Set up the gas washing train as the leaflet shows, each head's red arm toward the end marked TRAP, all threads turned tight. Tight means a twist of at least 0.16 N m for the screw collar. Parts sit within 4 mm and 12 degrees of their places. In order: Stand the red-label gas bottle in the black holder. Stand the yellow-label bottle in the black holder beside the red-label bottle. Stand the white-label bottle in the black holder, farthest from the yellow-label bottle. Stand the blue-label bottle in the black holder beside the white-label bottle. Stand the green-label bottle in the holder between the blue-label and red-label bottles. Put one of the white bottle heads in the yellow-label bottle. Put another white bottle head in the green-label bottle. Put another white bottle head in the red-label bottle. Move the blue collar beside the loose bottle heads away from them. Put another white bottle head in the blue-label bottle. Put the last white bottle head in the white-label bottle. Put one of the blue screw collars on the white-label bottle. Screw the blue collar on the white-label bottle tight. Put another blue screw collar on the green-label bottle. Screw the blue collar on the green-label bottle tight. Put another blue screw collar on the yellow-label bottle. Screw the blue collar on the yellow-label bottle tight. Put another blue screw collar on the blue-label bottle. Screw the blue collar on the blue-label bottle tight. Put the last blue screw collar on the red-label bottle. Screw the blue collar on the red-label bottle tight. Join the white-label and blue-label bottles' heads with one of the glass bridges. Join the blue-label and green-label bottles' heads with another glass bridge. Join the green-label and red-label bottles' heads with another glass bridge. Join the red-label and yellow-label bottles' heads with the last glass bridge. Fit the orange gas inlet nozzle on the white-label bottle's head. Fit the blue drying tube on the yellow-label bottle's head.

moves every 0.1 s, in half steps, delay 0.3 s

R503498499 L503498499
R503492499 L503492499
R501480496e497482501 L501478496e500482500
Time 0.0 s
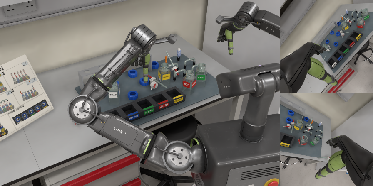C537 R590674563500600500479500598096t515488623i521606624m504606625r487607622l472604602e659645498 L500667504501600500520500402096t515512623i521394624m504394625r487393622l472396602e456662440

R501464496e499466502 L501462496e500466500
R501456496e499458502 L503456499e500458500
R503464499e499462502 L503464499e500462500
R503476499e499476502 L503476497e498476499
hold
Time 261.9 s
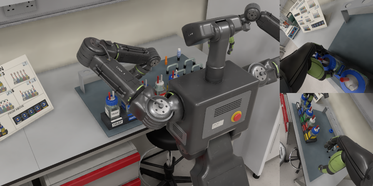C537 R592690581500600500403500525060t514509624i523584626m507585625r490541566l479539560e676679553 L483722545500600499599500489048t516484624i524421625m506421625r490460562l479461556e455645501

L502498496501606498500
L502500496500602500500e457536395
L502500495501594498500r500499498l500499498e475524413
L501500494499582497500
L500500496499574497500e492514455
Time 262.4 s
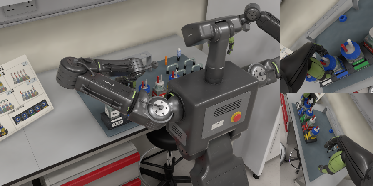C537 R591690580500600500403500525060t514509624i523584626m507585625r490541566l479539560e676679553 L483722545500600500543500410048t516484624i524422625m506422625r490460558l478460553e441650476

L500500496501570498500t500486498i499508499r500498499
L500500496501568498500e490530483
L499500497500566500500e486548496
L499500497500568500500e485560509
L499500497501576498500e488566523
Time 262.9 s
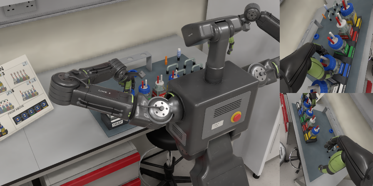C537 R591690580500600500403500525060t514509624i523584626m507585625r490541566l479539560e676679553 L484723545500600500471500404048t515484624i524422625m506422625r490458556l478459551e437655460

L499500497501584498500e493556536
L500500496500592500500
L502500496500602500500
L501500498500608500500
L499500497500610500500e523508596
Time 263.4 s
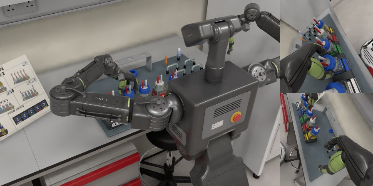C537 R591690580500600500403500525060t514509624i523584626m507585625r490541566l479539560e676679553 L483723545500600501415501447048t515484624i524422625m506422625r490457556l478459551e434670463

L499500497500586500500
L501500498500542500500
hold
hold
hold
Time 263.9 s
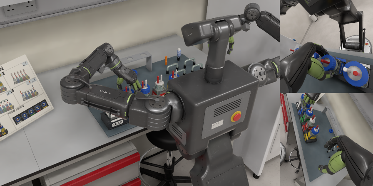C537 R591690581500600500403500525060t514509624i523584626m507585625r490541566l479539560e676679553 L483723545501600501405501530048t515485624i524422625m506422625r490457556l478459551e438674485

hold
hold
Lt500493499i500504499m501503499
Lt499500500i499500500m500501500
Lt500502500i500498500m500498500
Lt500503500i500495500m500496500
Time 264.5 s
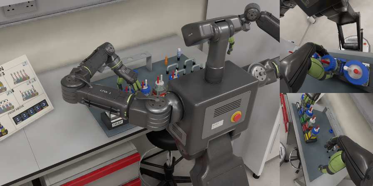C537 R592690580500600500403500525060t514509624i523584626m507585625r490541566l479539560e676679553 L483723545501600501405501532048t515485624i524422625m506422625r490457556l478459551e438674486

Lt501505500i500494500m500494500r500501502l500501501
Lr500503503l501502505
Lt500502500i500498500r500502506l500501504
Lr500501504l500501503
L499496497500476500500l500500502
L499492497499432502500r500500502e482488442
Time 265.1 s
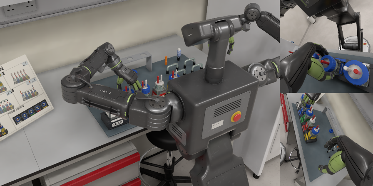C537 R592690580500600500403500525060t514509624i523584626m507585625r490541566l479539560e676679553 L483723544501600500405501532060t515491624i523416625m506416625r490459558l478460552e438674486

L499488497499402502500l501500502e478482416
L498488495502392501500r500500502e481488409
L500490496502396501500t500499500r500500502l500500502e487488416
L501490498503406499500r500500502l500500502e497472433
L501492498501414498500r500500502
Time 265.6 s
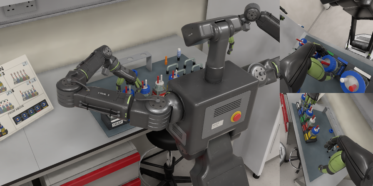C537 R592690580500600500403500525060t514509624i523584626m507585625r490541566l479539560e676679553 L483722545500600499401500489061t515491624i523416625m506416625r490460563l478461557e435672476

L501492498500420500500
L503494499500424500500
L503496499500424500500
L502496496499424502500
L501496498501422503500e499492526
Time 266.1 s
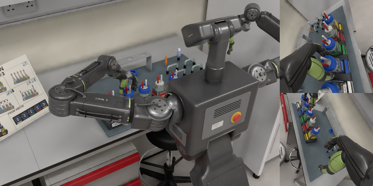C537 R591690580500600500403500525060t514509624i523584626m507585625r490541566l479539560e676679553 L483720544500600500445500417060t515491624i523416625m506416625r490460565l479461559e434666459

L500498500502418501500
L500500500502410501500
L500500500499404502500e523468596
L500502500499396502500
L498504499499392502500e549470618
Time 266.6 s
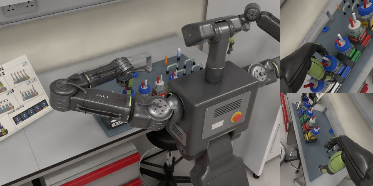C537 R591689580500600500403500525060t514509624i523584626m507585625r490541566l479539560e676679553 L483720544500600500515500401060t515491624i523416625m506416625r490460566l479461559e435663464

L498504499499390502500e556470610
L499506497499390502500e571450597
L500506496498390504500e580436581
L498504495498396504500e574446561
L500502496499434502500
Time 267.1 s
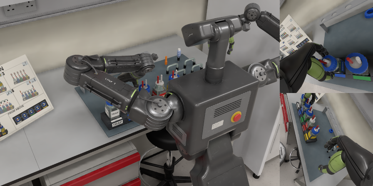C537 R592690580500600500403500525060t514509624i523584626m507585625r490541566l479539560e676679553 L483721545501600500590500456060t515491624i523416625m506416625r490460566l479461559e445655491

hold
hold
hold
L499498497
L501498498500498500500
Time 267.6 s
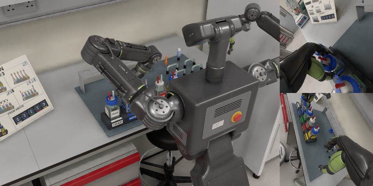C537 R592690580500600500403500525060t514509624i523584626m507585625r490541566l479539560e676679553 L484722545499600500597501524060t515491624i523416625m506416625r490460566l479461559e458645504

Lt500488500i500512500m500512500
hold
Lt500493500i500507500m500507500
Li500500499m500498500
Lt501489499i499502500m500500499r500500497l500500498
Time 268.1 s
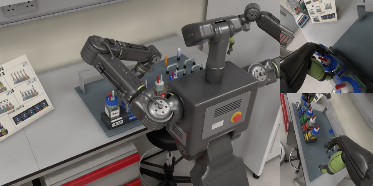C537 R592690580500600500403500525060t514509624i523584626m507585625r490541566l479539560e676679553 L484722545499600500597501524055t515488624i523418625m506418625r490460566l479461559e458645504

Lt501486498i499505499m500503498l501500497
L499500497501526498500m500505498
L496500498501570498500t501486498i499510499m500508499r500500497l501499497e477488463
L496498498501598498500
L497500497500608500500i500509499r499500497l500500498
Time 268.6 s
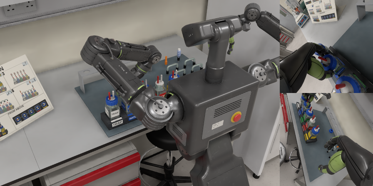C537 R592690580500600500403500525060t514509624i523584626m507585625r490541566l479539560e676679553 L484722545499600500597501524048t515484625i523420625m506421625r491460563l479461557e458645504

L499500497500608500500r499500497l500500498e444514414
L501500498501608498500e444520399
L500500500501608498500r500499498l500499498
L501500498501604498500
L501500498501596498500e472528409
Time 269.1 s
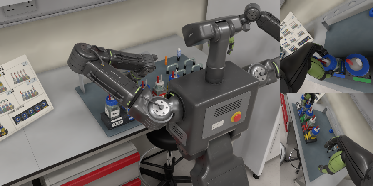C537 R591690580500600500403500525060t514509624i523584626m507585625r490541566l479539560e676679553 L483723545500600500582500443047t515484624i524422625m506422625r490460559l479460554e448646488

L501500498501582498500r500499499l500499499
L503500499501572498500e495508461
L502500501500568500500
L500500500500566500500t500485498r500499499e489532486
L500502500501566498500e483556495
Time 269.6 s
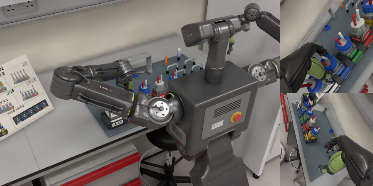C537 R591690580500600500403500525060t514509624i523584626m507585625r490541566l479539560e676679553 L483723545500600500505500400047t515485625i524422625m506423625r490459557l478459552e438653463

L500502500501566498500e483562503
L503500499501570498500e487566520
L503500499500578500500e490566533
L503502499500588500500
L503502499501598498500
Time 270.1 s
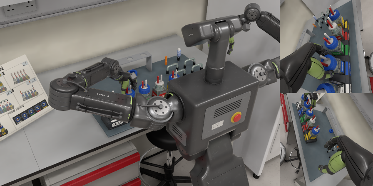C537 R591690580500600500403500525060t514509624i523584626m507585625r490541566l479539560e676679553 L483723546501600500446501416047t515485625i524422625m506423625r490458556l478458551e435662460

L503500497501606498500
L503502497500610500500
L505500498500600500500
L503500497498560499500
L502500496499522502500
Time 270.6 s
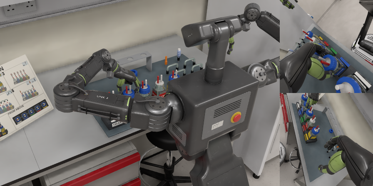C537 R591690580500600500403500525060t514509624i523584626m507585625r490541566l479539560e676679553 L483723546501600501401501485048t515485625i524422625m506423625r490458556l478458551e435674475

hold
hold
Lt500489499i499505500m500504499
Lt500497500i500502500m500501500
L501500498t500501500i500499500m500499500
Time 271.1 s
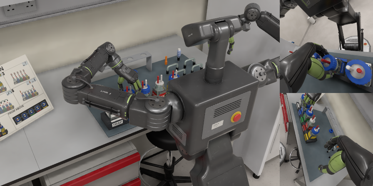C537 R592690580500600500403500525060t514509624i523584626m507585625r490541566l479539560e676679553 L484723545501600500405501532048t515485625i524422625m506423625r490458556l478458551e439676487

Lt500503500i500497500m500497500
Lt500505500i500494500m500494500
Lt500505500m500494500r500502503l500500503
Li500497500r500502506l501502505
Lt500501500r500502505l500501503
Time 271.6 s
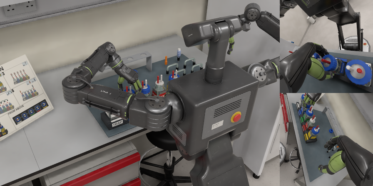C537 R592690580500600500403500525060t514509624i523584626m507585625r490541566l479539560e676679553 L484723546501600500405501532053t515488625i524420625m506421625r490458556l478458551e439676487

L499496497500490500500t500499500l501502504
L499494497500450500500r500500502l500501504e486488459
L497492497499410502500r500500502l501501503
L498488495499392502500r500500502l500500502
L501488494500392500500r500500502e483482409
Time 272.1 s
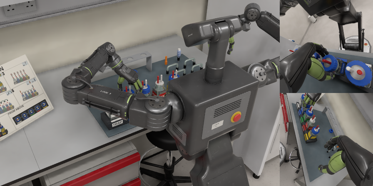C537 R592690580500600500403500525060t514509624i523584626m507585625r490541566l479539560e676679553 L484723546501600500403501525061t515491625i524416625m506416625r490460562l479460557e439676487

L500490496502402501500r500500502e492470424
L501492498502412501500e497472442
L501492498502418501500e500478456
L501494498500422500500e501478472
L501496498500424500500
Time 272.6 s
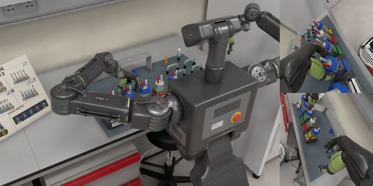C537 R591689580500600500403500525060t514509624i523584626m507585625r490541566l479539560e676679553 L483721545500600499423499436060t515491625i524416625m506416625r490460565l478461559e434670466

L500496496500422500500e505474502
L500498496500422500500
L501496498501422503500e508470536
L500498500501414503500
L500500500499406502500e523466587
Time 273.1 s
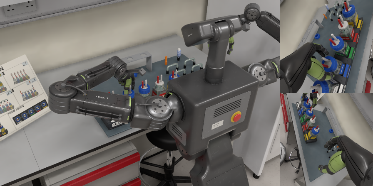C537 R591690580500600500403500525060t514509624i523584626m507585625r490541566l479539560e676679553 L484720545500600499486499401060t515491625i524416625m506416625r490460566l478461559e435664460

L500502500499398502500
L498502499499394502500e546462612
L499504497499392502500
L499506497498390504500e557482604
L500508496498388504500e565472590
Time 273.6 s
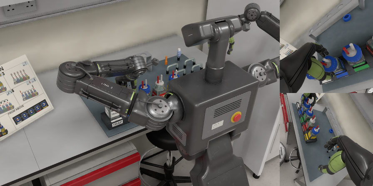C537 R591690580500600500403500525060t514509624i523584626m507585625r490541566l479539560e676679553 L484721545501600500566499425060t515491625i524416625m506416625r490460566l478461559e439656478

L498508495498390504500e571458571
L498504495499418502500e555464544
L500500496500462500500
hold
L498500495498500499500
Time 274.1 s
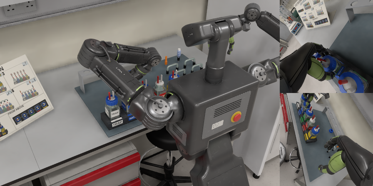C537 R592690580500600500403500525060t514509624i523584626m507585625r490541566l479539560e676679553 L483723545499600500599501515060t515491625i524416625m506416625r490460566l478461559e455648502

Li500501500m500501500
Lt500489500i500512500m500512500
hold
Lt500489500i500507500m500507500
L499498497t500494499i499502499m500502499
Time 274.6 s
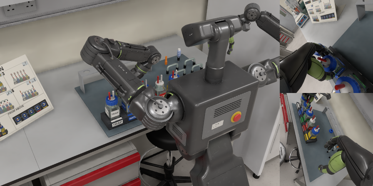C537 R591690580500600500403500525060t514509624i523584626m507585625r490541566l479539560e676679553 L483723545500600499597501524059t515491625i524416625m506416625r490460566l478461559e458646505

Lt501482496i498508498m500508497r500499498l501500498
Lt502471493i498515497m500514495r500500497
L499498497500528500500t502469492i498516497m500516495l501500497
L499498497501572498500t502468492i498518497m500517495r500500497
L500498496501600498500r500500497l500500498e461492441
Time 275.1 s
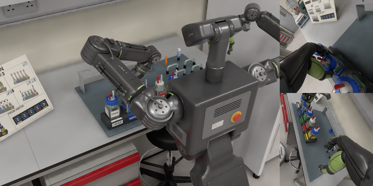C537 R592690580500600500403500525060t514509624i523584626m507585625r490541566l479539560e676679553 L484723545500600499597501524048t515485624i524423625m506423625r490460564l479461558e458646505

L502498495501608498500r500500497l500500498
L502498495499610497500r500500497l500500498e444510410
L502500495499610497500
L502500495502606496500r500499498l500499498e446532389
L502500495500600496500
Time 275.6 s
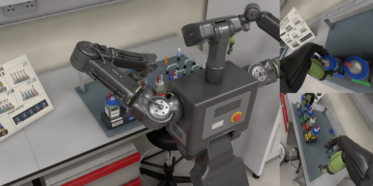C537 R592690580500600500403500525060t514509624i523584626m507585625r490541566l479539560e676679553 L483723545500600500587500450046t516485624i524423625m506423625r491460560l479461555e451645493

L501500494499592497500e471528408
L501500494499580497500r499499498l500499498e484516432
L501500494499572497500
L500500496499568497500
L499500497497564497500r500498499l500499499e488532484
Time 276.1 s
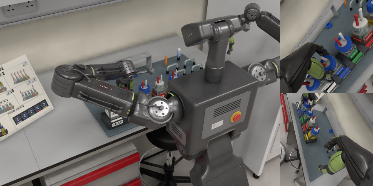C537 R591690580500600500403500525060t514509624i523584626m507585625r490541566l479539560e676679553 L483723545499600500511500401046t516485624i524423625m506423625r491459558l479460553e438652467

L499500497497564497500e484550493
L499500497499564497500e485558504
L499500497499570497500e487562518
L499500497499578497500e492562534
L498500499499586497500e497554551
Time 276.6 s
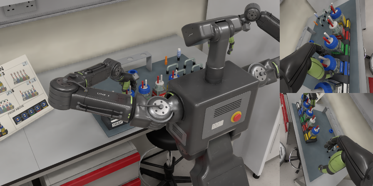C537 R592690580500600500403500525060t514509624i523584626m507585625r490541566l479539560e676679553 L483723545500600500450500413046t515485624i524424625m506423625r490457555l478458551e436660459

L498500499500596500500
L500500500500604500500
L500500500500610500500e522508593
L499500497501600498500
L499498497500560500500t497468492m500515496
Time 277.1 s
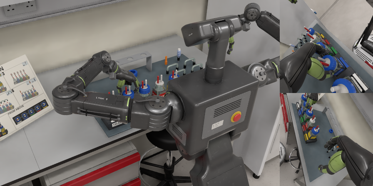C537 R591689580500600500403500525060t514509624i523584626m507585625r490541566l479539560e676679553 L483724545501600499403501475046t516485624i524424625m506423625r490457555l478458550e434674470

L500498496500522500500
Lt492467491i500517496m501514496
hold
L498500495499506502500t490467491
L497500497499522502500
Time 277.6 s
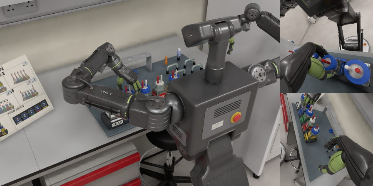C537 R592690580500600500403500525060t514509624i523584626m507585625r490541566l479539560e676680553 L483724545501600499405502531046t522485625i523423626m504425625r490457555l478458550e439676487

L497498497500532500500
L497498497500524500500t488468491
Le505490509
Lt486468491
hold
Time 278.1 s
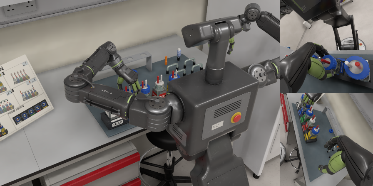C537 R592690580500600500403500525060t514509624i523584626m507585625r490541566l479539560e676680553 L483724545501600499410501544045t522484624i524424625m504425625r490457555l478458550e440676490

R492500499502498501500t501508500i500493500m500493500 L499498497t490477495i499512498m501511497
R468514508506488507500t501512500i500489500m500488500 Lt496493499i500503499m501503499
R441530520510476511500t500512500i500488500m500488500 L499490497t500501500i500499500m500499500
R417544529517466516500t500510500i500488500m500488500 L499462497t500503500i500497500m500497500
R404550534520462520500t500508500i500494500m500495500 L497432497500500500500t500506500i500495500m500495500
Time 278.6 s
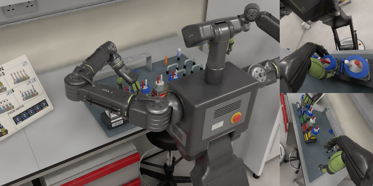C537 R590690581499600501403499524053t515513624i523580626m507581625r490541566l479539560e675680553 L483724545501600499410501545045t522484624i524424625m504425625r490457555l478458550e440675490

R400554534522460520500t500502500i500496500m500495500 L489420484500484500500t497507500i500492500m501492500r500501502l500501501
R400554534526460520500t500503500 L481426468500464500500t495504500i499495500m502494500r500502506l501502505e483466444
R397554535529462519500t500503499i500496499l500500499 L474444451499444502500t495501500m502497500r500501504l501503505e474474410
R397554535529462517500t501512497i499493498m499494498r500500498l500500498 L467464442499432502500t496499500r500501506l501502506e472492389
R397554535530462516500t500501500i500501500m499500500r500499500l501500500 L465472441500428500500r500501505e478502381
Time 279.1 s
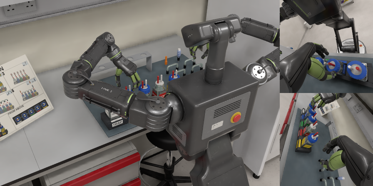C537 R566704591481597513402483489027t515525624i524567626m507567625r490541566l479539560e669674562 L482710543501600499407501538060t520492625i524416625m504417625r490458557l478459551e440671488

R398554538533464515500t500497501i500503501m500501501l500500501 L464472443500428500500r500501505l500499503e488506379
R400556539534464513500i501504501r500500501 L467472442500428500500r500500502l500500502e498510381
R400556539536464512500 L469472442499428502500r500500501
R400556539536466512500 L469472442499426502500
R400556539537468510500e400554534 L467470442499426502500
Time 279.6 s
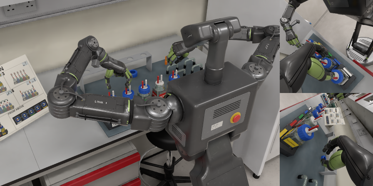C537 R537719601461588528416479450022t515529624i523566625m506566625r490540566l479539560e649672579 L473700528501600499403500474061t515491625i523415625m506415625r490460565l479461559e434668459

R400556539540470509500e395554526 L467470442499428502500
R398554538542470508500e392556516 L469470442500430500500
R398556538543472506500e388560505 L471472448500434500500
R406556539539476506500e391558495 L476478456499444502500
R431548542526484505500 L489486475499468502500
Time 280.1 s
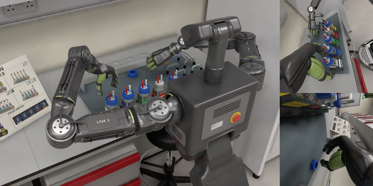C537 R508734612443571541438494422024t515527624i524567625m506566626r490540566l478539560e622685590 L463693512500600499442500418061t515491625i523415625m506415625r490460566l479461559e438674430

R461542538514494502500
R486524522 L504496500
R499506506 L504496500500500500500
R504496500
hold
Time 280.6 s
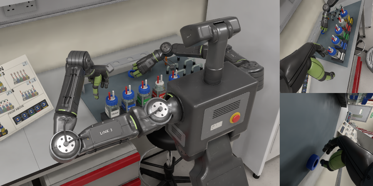C537 R489748623434559547450513414024t515527624i524567625m506566626r490540566l478539560e597698588 L459690505501600500472500404061t515491625i523415625m506415625r490460566l479461559e443680419

hold
hold
R504498502 L504498502
L505498502
hold
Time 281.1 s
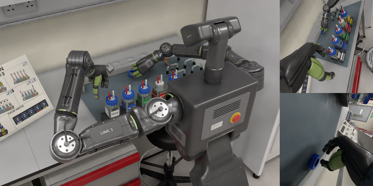C537 R489748623434558547450513414024t515527624i524567625m506566626r490540566l478539560e596699588 L459690505501600500472500404061t515491625i523415625m506415625r490460566l479461559e443680419

R504498500
hold
hold
R495504502
R483512508
R474518510499498502500
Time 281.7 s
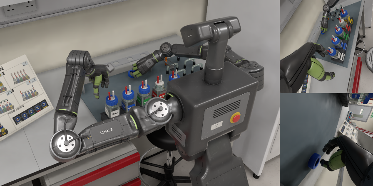C537 R489748623434559547450513414024t515527624i524567625m506566626r490540566l478539560e596699588 L459690505501600500472500404061t515491625i523415625m506415625r490460566l479461559e443680420

R475518513
R479516513
R484510511
R493506506
R499502502
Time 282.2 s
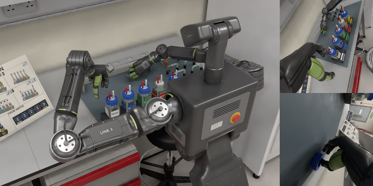C537 R483752626433558546451512414024t515527624i524567625m506566626r490540566l478539560e587702585 L459690505501600500472500404061t515491625i523415625m506415625r490460566l479461559e443680420

R509498491497502497500
R518496475492502492500
R524496467489504486500
R525494463485506480500e522468514
R524494465480506476500e504462511
